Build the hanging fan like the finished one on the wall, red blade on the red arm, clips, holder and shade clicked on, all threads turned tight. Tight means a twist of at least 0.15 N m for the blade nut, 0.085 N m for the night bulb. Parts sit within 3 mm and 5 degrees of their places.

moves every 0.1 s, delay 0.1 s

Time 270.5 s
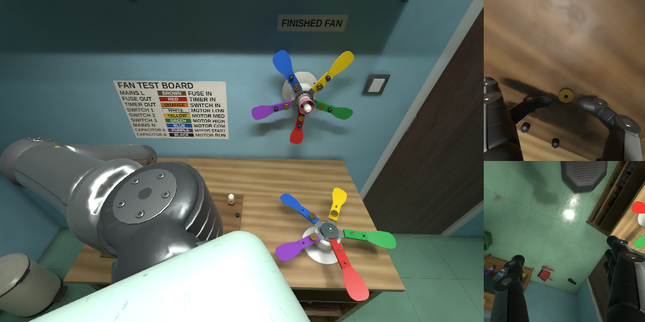C542 R632580221499600499457500590126t500425645i523574647m500574647r477574647e592497159 L423686380502600500408502461035t500528629i523399631m500475631r477398629e400566327 E564542

L500504499
L499504498
L499504498
L500504499
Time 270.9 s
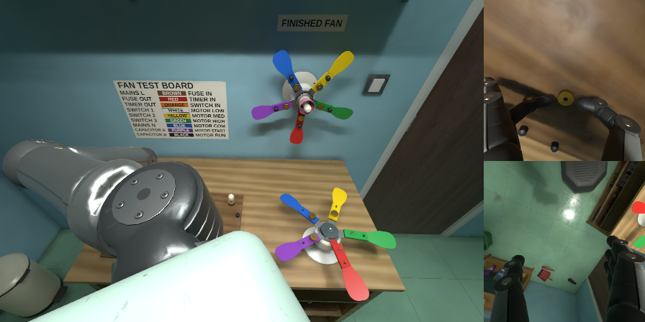C542 R632580221499600499457500590126t500425645i523574647m500574647r477574647e592497159 L423688380502600501408502461035t500528629i523399631m500475631r477398629e401567327 E564542

L500504499
L500504499
L500503500
L500503499
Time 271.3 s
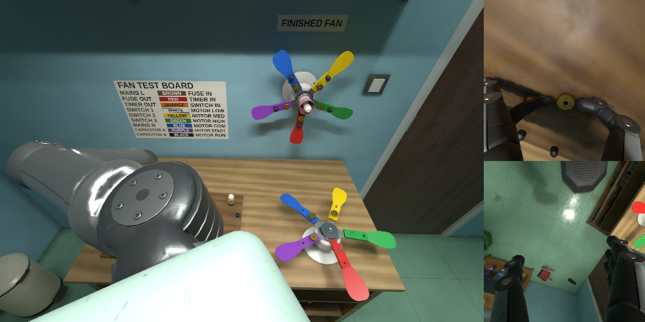C542 R632580221499600499457500590126t500425645i523574647m500574647r477574647e592497159 L423690380502600501408502461035t500527629i523399631m500475631r477398629e401568328 E564542

L500499499
L500498499t500500501
hold
hold
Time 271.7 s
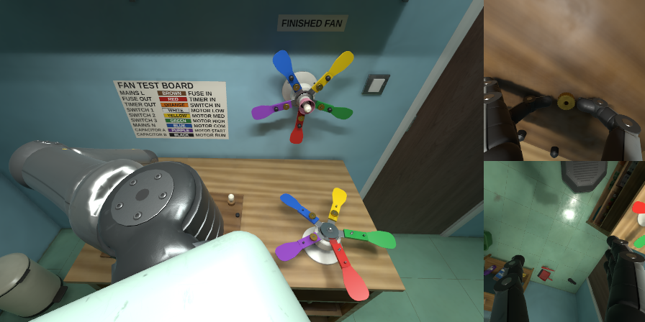C542 R632580221499600499457500590126t500425645i523574647m500574647r477574647e592497159 L423690380502600501408502461035t500527629i523399631m500475631r477398629e402568328 E564542

hold
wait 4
L499499498500501500500t500497500i500498498m500503500
L499499497500502500500t500493500m500507500
L499499498t500490500m500510500
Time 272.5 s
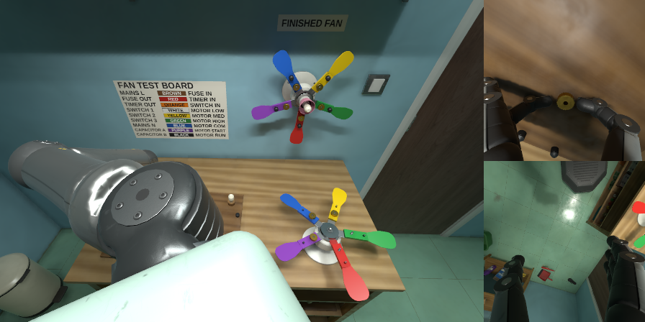C542 R632580221499600499457500590126t500425645i523574647m500574647r477574647e592497159 L423690380502600501408502462033t500526629i523399631m500476630r477398629e401568328 E564542

Lt500489500i500498498m500511500
Lm500505500
Lt500504499m500501499
Lt500503498i500500499m500505496r500503503
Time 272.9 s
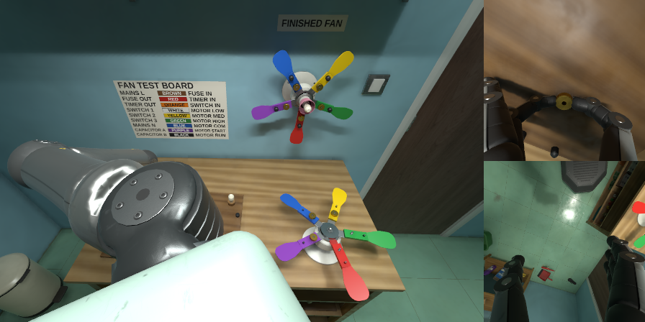C542 R632580221499600499457500590126t500425645i523574647m500574647r477574647e592497159 L423690380502600501407502463019t500518630i523400631m500482632r477398629e401568328 E564542

Li500503503m500506496r500506505
Lt500498498i500505504m500507497
Li500505504m500504499r500506505
L500497498t500496499i500504503r500506505
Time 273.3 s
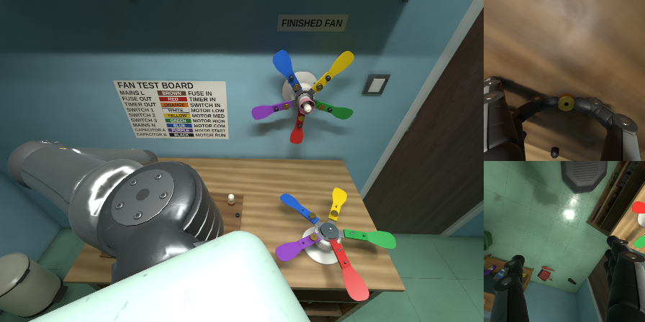C542 R632580221499600499457500590126t500425645i523574647m500574647r477574647e592497159 L423690380502600501407502463019t500522628i523404635m500485629r477403634e401568328 E564542

L500485498i500505503r500507505
L502471499t500496499i500503502m500504499r500505504
L514461499500502500500i500503502m500505499
L529457498500503500500i500505503r500502501e497483499
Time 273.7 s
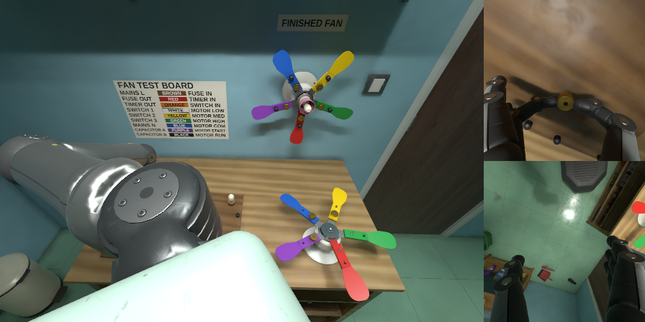C542 R632580221499600499457500590126t500425645i523574647m500574647r477574647e592497159 L424682379502600501407502463019t500521628i523409638m500485630r477409639e400564327 E564542

L546466498500504500500m500505498r500500499e503491508
L558479498500505500500e511499520
L564487498500507500500i500504502r500503501e518503529
L565489499500508500500r500507504e523503534
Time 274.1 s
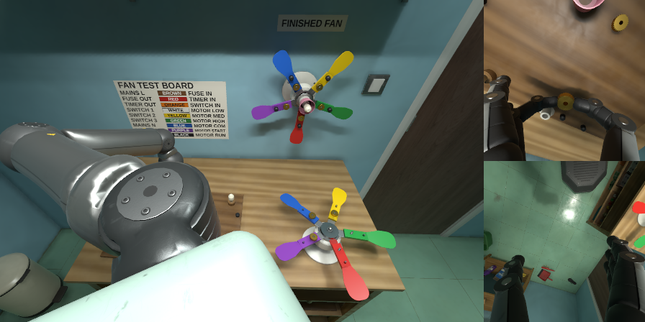C542 R632580221499600499457500590126t500425645i523574647m500574647r477574647e592497159 L445669379502600501405502470019t500521628i523413641m500485631r477410638e401560330 E564542

L564490498499508500500e527502537
L564489497499508499500i500503501e533501539
L563488497500509500500e538497540
L565488498500509500500
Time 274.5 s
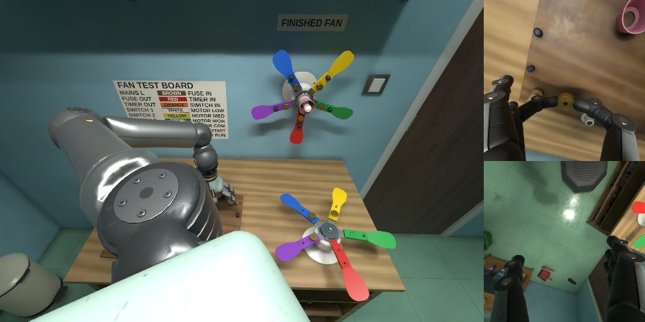C542 R632580221499600499457500590126t500425645i523574647m500574647r477574647e592497158 L474665378502600500402502482019t500521628i523417642m500485631r477417642e413560345 E564542

L565489498500509499500
L565489497500509499500
L565489493500509500500
L564490488500508500500
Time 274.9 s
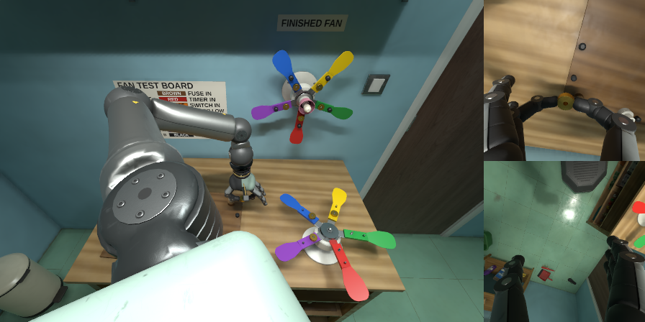C542 R631580221499600499457500590126t500425645i523574647m500574647r477574647e591497158 L502662377502600500400502495019t500521628i523418643m500485631r477417643e433556362 E564542

L563491482500508499500
L559492478501508499500
L557492472501508500500
L557493466500508500500
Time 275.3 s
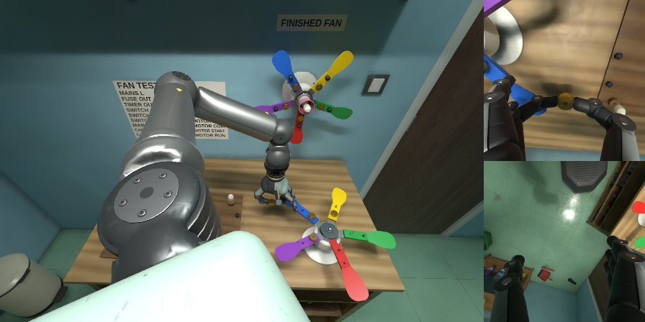C542 R631580221499600499457500590126t500425645i523574647m500574647r477574647e591497158 L529659369502600500400502508019t500521628i523418643m500485631r477417643e459552371 E564542

L552495461500507500500
L549497458500507499500e560495496
L548497454500508499500
L546497453500507500500
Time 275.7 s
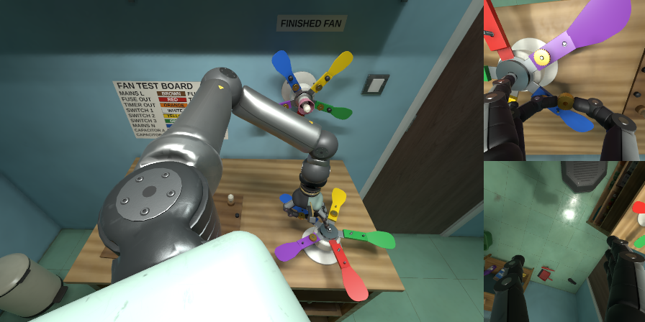C542 R631581221499600499457500590126t500425645i523574647m500574647r477574647e591497158 L552658351502600500402502519019t500521628i523418643m500485631r477417643e485550372 E564542

L540498457500506500500m500506497r500501500
L537498462500506499500
Re500500503 L530500468500504499500e540501484
L523502476500503499500
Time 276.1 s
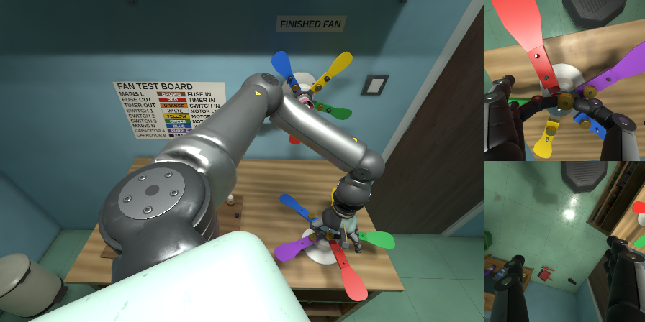C542 R631581221499600499457500590126t500425645i523574647m500574647r477574647e591497158 L569658334502600499404502528018t500521628i523418643m500485631r477418643e508551367 E564542

L514506485
L507508492
L502505497
hold
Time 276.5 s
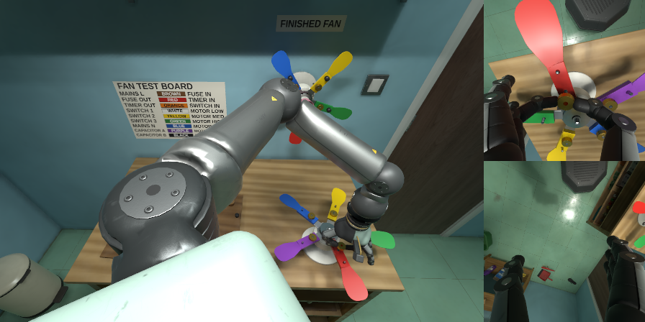C542 R631580221499600499457500590126t500425645i523574647m500574647r477574647e590497158 L575660328503600499405503530018t500521628i523418643m500485631r477418643e517552362 E564542

hold
hold
hold
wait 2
L499501500
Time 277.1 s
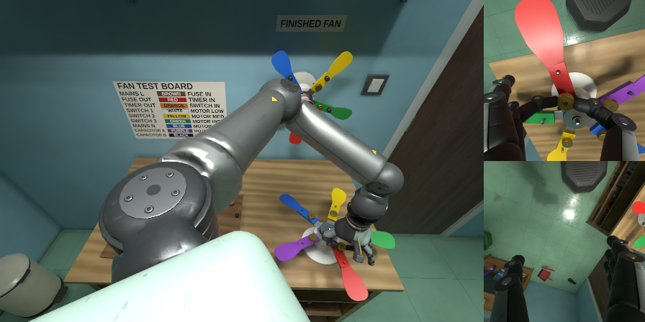C542 R631580221499600499457500590126t500425645i523574647m500574647r477574647e591497158 L575660328503600499405503530018t500521628i523418643m500485631r477418643e517552362 E564542

L499503501500500501500
L499504501
L499504501
L499505500
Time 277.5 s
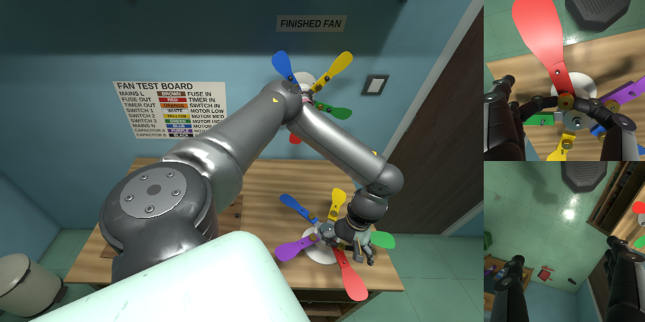C542 R631580221499600499457500590126t500425645i523574647m500574647r477574647e591497158 L575662328502600499405502530018t500521628i523418643m500485631r477418643e518553361 E564542

L499505500
L499505500
L499505500
L499505499
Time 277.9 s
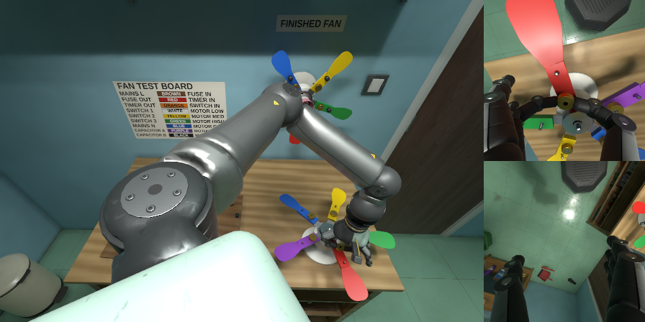C542 R631580221499600499457500590126t500425645i523574647m500574647r477574647e591497158 L575664328502600499405502530018t500521628i523418643m500485631r477418643e518554361 E564542

L499504499
L499503500
L499502500t500498500m500506497
L499499500
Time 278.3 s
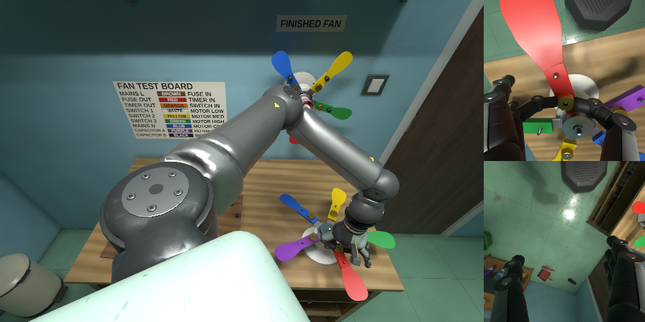C542 R631580221499600499457500590126t500425645i523574647m500574647r477574647e591497158 L575666328502600499405502530018t500521628i523418643m500485630r477418643e519556361 E564542

hold
hold
hold
hold
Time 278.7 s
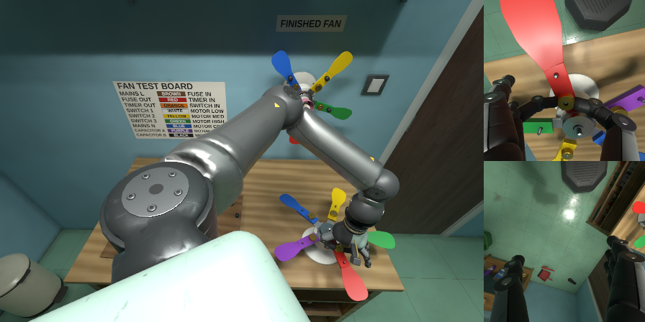C542 R631581221499600499457500590126t500425645i523574647m500574647r477574647e591497158 L575666328502600499405502530018t500521629i523418643m500485630r477418643e519556361 E564542

hold
L499499500500510500500
L499500500500520500500
L499500500500523500500
L498499500500522500500
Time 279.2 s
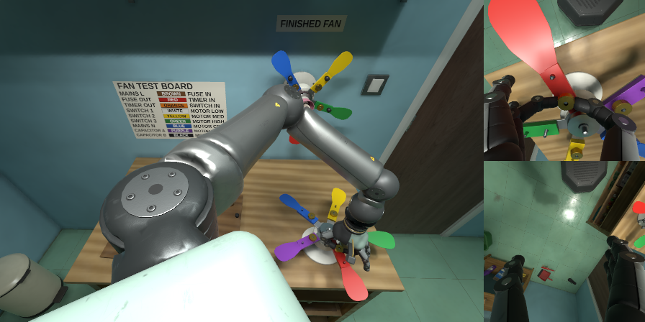C542 R631580221499600499457500590126t500425645i523574647m500574647r477574647e591497158 L575666328502600499412502547018t500521629i523418643m500485630r477418643e519555361 E564542

L498499500500514500500
hold
hold
Lm500504498
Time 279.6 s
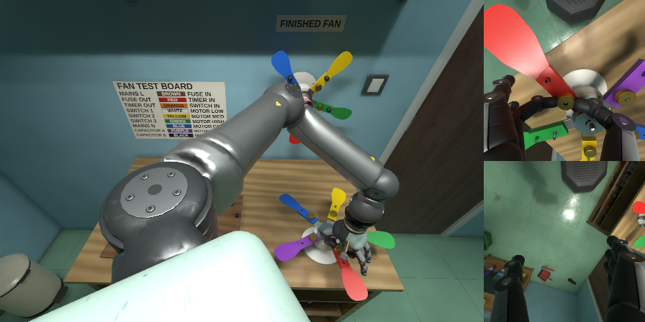C542 R631581221499600499457500590126t500425645i523574647m500574647r477574647e590497158 L575666328501600498421502561019t500521629i523418643m500485630r477418643e519554361 E564542

L499500500500499499500t500499500m500502500
Lt500501500m500499500
L499499500500499500500
Lt500502500
Lm500499500
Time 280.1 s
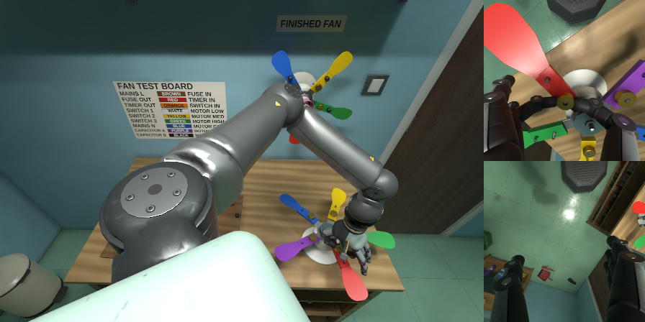C542 R631580221499600499457500590126t500425645i523574647m500574647r477574647e591497158 L575666328502600498420502560021t500522629i523418643m500483631r477418643e519554361 E564542

Lt500504500m500497500
L498499499500497500500t500506500i500493496m500491500r500493496
L498496500500479499500i500487492r500487492e498502501
L499493500499460498500t500503500i500485491m500494500r500485491e494504503
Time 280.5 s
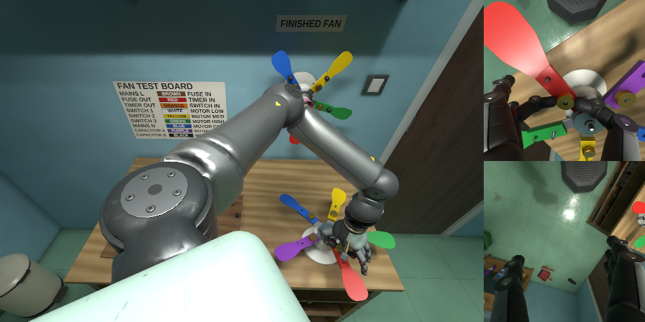C542 R631581221499600499457500590126t500425645i523574647m500574647r477574647e590497158 L575666328502600498419502559027t500525629i523417642m500480631r477417642e519554361 E564542

L499493500499452497500i500487491r500487491e494506503
L499496501500450497500i500491493r500491493e496506502
L499499501500449498500i500494495r500494495
L499501501500452498500
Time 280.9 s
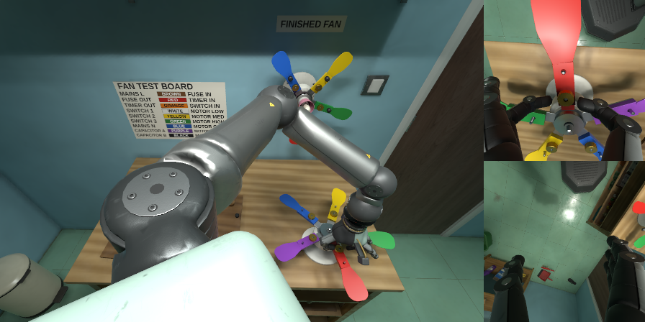C542 R631581221499600499457500590126t500425645i523574647m500574647r477574647e591497158 L575664329505600501400505496035t500528629i523401632m500475631r477401632e516556362 E564542

L499503500500469498500
L498504499
L499502499
hold
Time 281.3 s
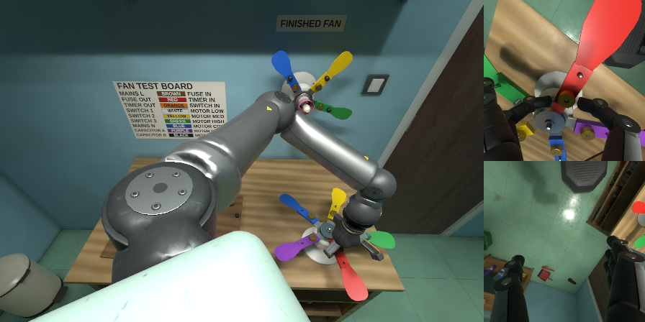C542 R631580221499600499457500590126t500425645i523574647m500574647r477574647e590497158 L575665329506600503413507452036t500528629i523398629m500475631r477398629e515560363 E564542

L499499499500500500500
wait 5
L499499499500501500500t500496500m500504500
Lt500493500m500507500
L498499499500501500500t500489500m500505500
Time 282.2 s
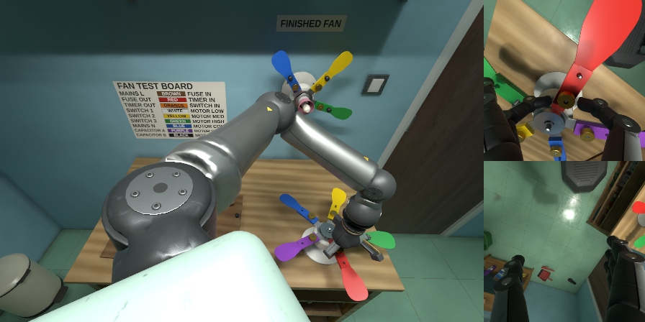C542 R631580221499600499457500590126t500425645i523574647m500574647r477574647e591497158 L575665329506600503412507452035t500527629i523398629m500475631r477398629e515560362 E564542

Lt500494500m500505500
Lt500498500m500505500
Lt500503499m500503499
Lt500497496i500504503m500511494r500504503
